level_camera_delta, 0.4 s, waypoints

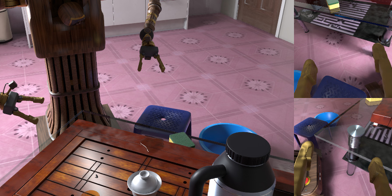R -436 658 1089, 91 39 13, 3 25 -97, 100. L 21 612 1397, 11 51 -85, -97 -13 -20, 100. Camera 1188, 0 48 88, 100 0 0

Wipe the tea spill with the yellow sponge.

R500567500500500500500 L500567500
